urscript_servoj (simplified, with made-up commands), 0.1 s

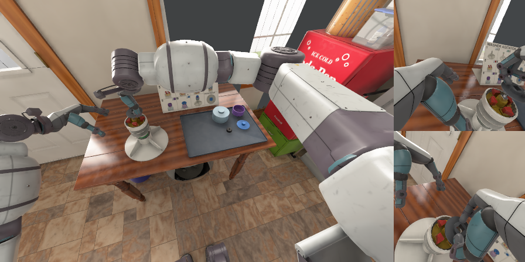R joints 109 24 -86 107 52 -75 63, 711 115 994, -1 -1 -100, 93 37 -2, 18, tips 24 29 133, 26 79 135, 9 55 85. L joints 43 37 0 108 68 -71 32, 722 268 958, 0 -70 -71, -100 -1 0, 119, tips 21 14 152, 30 -130 154, 6 -130 154. Torso joints 452. Base. Head -17 51. Camera 203 -22 1402, 60 -19 -78, -30 -95 0
right: servoj([1.9018, 0.4272, -1.5033, 1.8614, 0.9108, -1.3173, 1.1019])
right: rq_move(217)
right: set_thumb([0.024, 0.029, 0.133])
right: set_index([0.026, 0.079, 0.135])
right: set_middle([0.009, 0.055, 0.085])
left: servoj([0.7550, 0.6414, -0.0045, 1.8789, 1.1806, -1.2477, 0.5510])
left: rq_move(0)
left: set_thumb([0.021, 0.014, 0.152])
left: set_index([0.030, -0.130, 0.154])
left: set_middle([0.006, -0.130, 0.154])
set_torso([0.452])
set_base([0.000, 0.000, 0.0000])
set_head([-0.3030, 0.8953])

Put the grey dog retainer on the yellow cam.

right: servoj([1.8931, 0.3998, -1.5077, 1.8439, 0.8913, -1.3209, 1.1216])
right: rq_move(221)
right: set_thumb([0.024, 0.030, 0.132])
right: set_index([0.027, 0.077, 0.134])
left: servoj([0.7550, 0.6411, -0.0042, 1.8811, 1.1797, -1.2473, 0.5525])
set_base([0.000, 0.000, -0.0001])
